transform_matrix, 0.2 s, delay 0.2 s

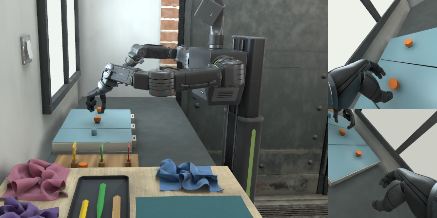R 410 -399 152, 0 1 -100, 99 10 0, 39, tips 13 13 104, 20 65 105, 6 66 105, -9 34 55, -18 33 50. L 570 -51 105, 0 1 -100, -75 66 0, 41, tips 13 -13 105, 20 -66 105, 6 -66 106, -8 -34 55, -18 -33 50. Base. Camera 695 1467 501, -26 -93 -25, -96 26 3
right matrix: -0.102 0.995 0.003 0.410 0.995 0.102 0.006 -0.399 0.006 0.003 -1.000 0.152; gripper: 0.039; thumb: 0.013 0.013 0.104; index: 0.020 0.065 0.105; middle: 0.006 0.066 0.105; ring: -0.009 0.034 0.055; little: -0.018 0.033 0.050
left matrix: -0.659 -0.752 0.001 0.570 -0.752 0.659 0.006 -0.051 -0.005 0.003 -1.000 0.105; gripper: 0.041; thumb: 0.013 -0.013 0.105; index: 0.020 -0.066 0.105; middle: 0.006 -0.066 0.106; ring: -0.008 -0.034 0.055; little: -0.018 -0.033 0.050
base: 0.000 0.000 0.000

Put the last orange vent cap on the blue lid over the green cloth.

right matrix: -0.102 0.995 0.003 0.410 0.995 0.102 0.005 -0.399 0.005 0.003 -1.000 0.152; gripper: 0.040; little: -0.018 0.033 0.049
left matrix: -0.433 -0.901 0.003 0.582 -0.901 0.433 0.000 0.003 -0.001 -0.002 -1.000 0.114; gripper: 0.042; middle: 0.006 -0.067 0.105; little: -0.018 -0.033 0.049
